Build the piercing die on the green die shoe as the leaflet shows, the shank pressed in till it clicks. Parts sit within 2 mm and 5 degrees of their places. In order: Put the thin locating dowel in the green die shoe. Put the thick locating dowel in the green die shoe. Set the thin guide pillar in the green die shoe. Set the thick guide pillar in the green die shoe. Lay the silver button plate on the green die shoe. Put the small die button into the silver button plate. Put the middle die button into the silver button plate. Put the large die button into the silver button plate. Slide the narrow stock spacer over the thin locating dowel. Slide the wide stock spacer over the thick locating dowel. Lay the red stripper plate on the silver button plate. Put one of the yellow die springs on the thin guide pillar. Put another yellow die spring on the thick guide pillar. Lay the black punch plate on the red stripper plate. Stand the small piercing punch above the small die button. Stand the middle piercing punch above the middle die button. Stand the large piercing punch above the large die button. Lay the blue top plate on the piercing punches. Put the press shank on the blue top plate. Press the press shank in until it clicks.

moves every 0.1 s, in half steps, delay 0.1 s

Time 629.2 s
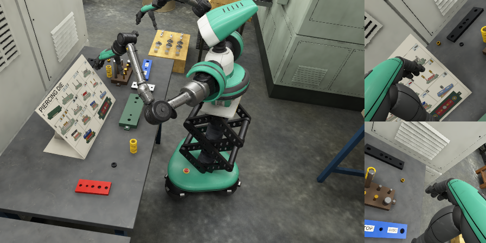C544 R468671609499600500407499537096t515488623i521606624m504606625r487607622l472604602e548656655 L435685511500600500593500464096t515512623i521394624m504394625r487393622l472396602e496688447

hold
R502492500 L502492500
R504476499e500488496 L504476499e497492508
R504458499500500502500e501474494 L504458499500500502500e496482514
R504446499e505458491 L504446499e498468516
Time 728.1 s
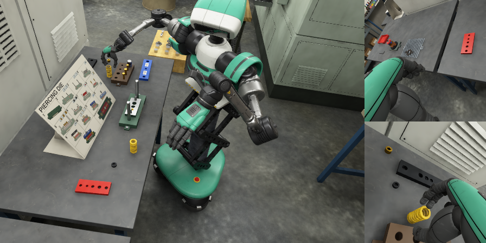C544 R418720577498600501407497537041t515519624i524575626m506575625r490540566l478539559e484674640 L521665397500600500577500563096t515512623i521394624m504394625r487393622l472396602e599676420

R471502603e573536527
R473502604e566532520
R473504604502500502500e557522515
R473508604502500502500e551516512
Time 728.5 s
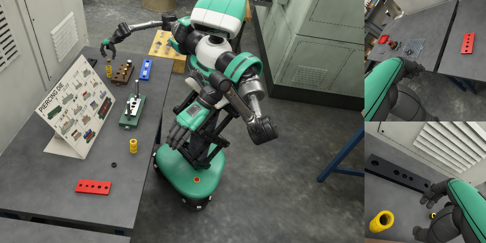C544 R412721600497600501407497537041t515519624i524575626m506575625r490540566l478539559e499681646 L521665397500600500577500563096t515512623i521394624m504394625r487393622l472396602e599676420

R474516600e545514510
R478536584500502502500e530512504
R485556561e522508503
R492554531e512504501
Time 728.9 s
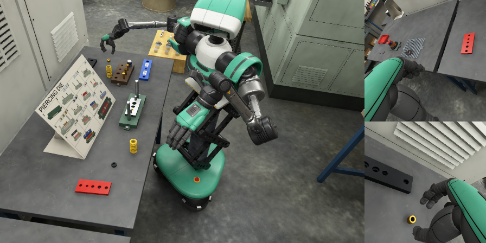C544 R407727620496600501407496537041t515519624i524575626m506575625r490540566l478539559e508684648 L521665397500600500577500563096t515512623i521394624m504394625r487393622l472396602e599676420

R497540510e506502501
R500522500
hold
hold
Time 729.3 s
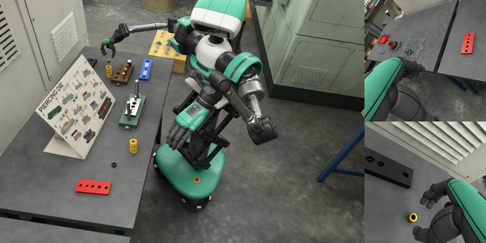C544 R407734622496600502407495537041t515519624i524575626m506575625r490540566l478539559e510685648 L520665397500600500577500563096t515512623i521394624m504394625r487393622l472396602e599676420

hold
R500516496t500502500i500497500m500498500
R499534494t500504500i500495500m500495500
R499538496t500504500i500495500e498508498
R500534500t500504500i500494500m500495500
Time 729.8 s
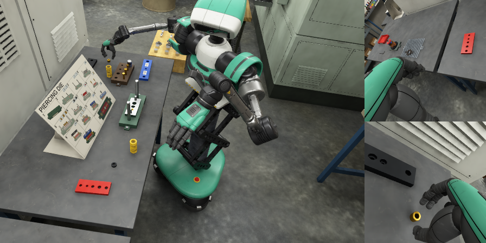C544 R407738622496600502407495537037t515520624i524573626m506573625r490540566l478539559e509684648 L521665397500600500577500563096t515512623i521394624m504394625r487393622l472396602e599676420

R500520500500500502500t500504500i500494500m500495500
Rt500504500i500494500m500495500
Rt500504500i500494500m500495500
Rt500504500i500494500m500495500
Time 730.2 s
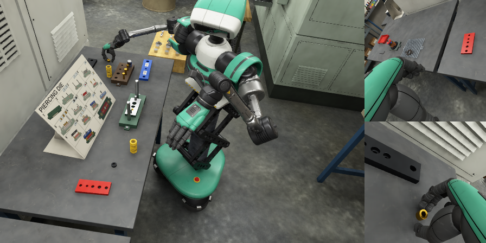C544 R407742621495600502407495537026t515525624i524565626m506567625r490540566l478539559e509686648 L520665397500600500577500563096t515512623i521394624m504394625r487393622l472396602e599676420

Rt500504500i500494500m500495500
Rt500504500i500494500m500495500
Rt500504500i500494500m500495500
Rt500504500i500494500m500495500
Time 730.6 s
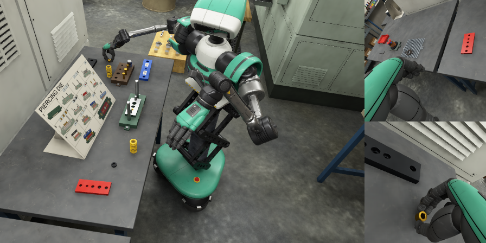C544 R407742621495600502407495537015t515529624i524558626m506561625r490540566l478539559e509686648 L520665397500600500577500563096t515512623i521394624m504394625r487393622l472396602e599676420

Rt500502499i500498499m500499499
Rt501508498i499497498m500498498r500500499l501500499
Rt501514496i498495497m500496497r500500497l501500497
hold
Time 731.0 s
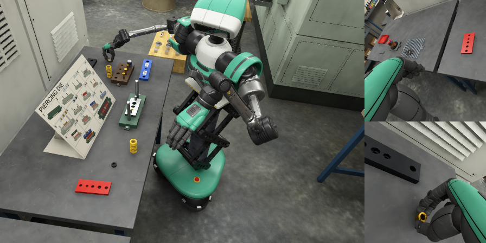C544 R407742621495600502407495537013t515530624i524556626m506559625r490540566l479539559e509686648 L521665397500600500577500563096t515512623i521394624m504394625r487393622l472396602e599676420

R500496500t501510497i499495498r500500497
R500476500r500500497l500500498
R502452498l500500498
R506426487500498500500r500500497l500501498e500492502
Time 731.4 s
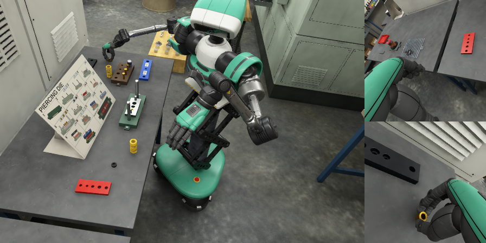C544 R406740621495600502407495537011t515531624i524556625m506559625r490540562l479540556e509685648 L520665397500600500577500563096t515512623i521394624m504394625r487393622l472396602e599676420

R508412469e492498499
R514426439500496498500r500501497l500501498e480496498
R521452414500494498500t501511497i499495498m499495498l500501498e466490494
R524478400500494500500t501513496i499494498m499494498r500501498e463486493
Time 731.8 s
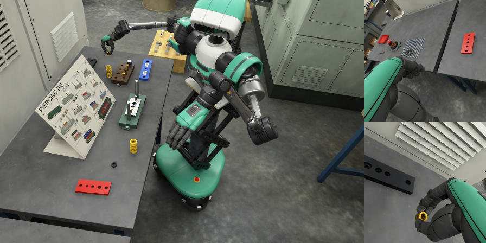C544 R408724614495600501407495536011t515531624i524556625m506559625r490540559l479541554e508684648 L521665397500600500577500563096t515512623i521394624m504394625r487393622l472396602e599676420

R525492396500494500500r500501498l500501498e455484490
R525500394500494500500t501513496i498493498m500493497e443478485
R525502394500494500500r500501499e436474480
R529502395500494498500r499501499e432474476
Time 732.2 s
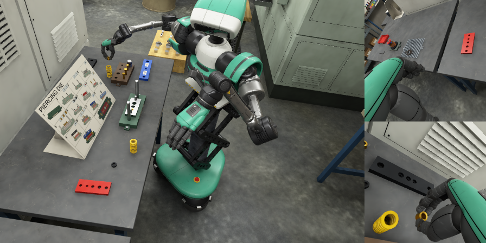C544 R413721592494600501405494532010t515532624i524555625m506559625r490541557l478542551e498680646 L521665397500600500577500563096t515512623i521394624m504394625r487393622l472396602e599676420

R533502397500494498500
R537500398500494500500
R543502398500492500500
R546502401500492500500
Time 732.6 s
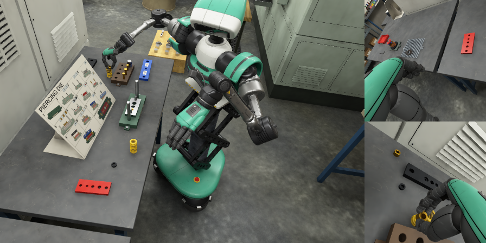C544 R419722569495600502404494527010t515532624i524555625m506559625r490542556l478542551e482673640 L520665397500600500577500563096t515512623i521394624m504394625r487393622l472396602e599676420

R548502403500494500500
R552502406500494498500
R558502408500494498500
R561500411498494500500
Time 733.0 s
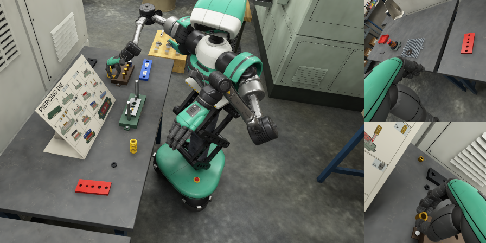C544 R430723548495600502403494523010t515532624i524555625m506559625r490542556l478542551e466663626 L520665397500600500577500563096t515512623i521394624m504394625r487393622l472396602e599676420

R563500413498494500500
R567502416500492500500
R569502416500492500500e464470387
R569502416500494500500e474468382
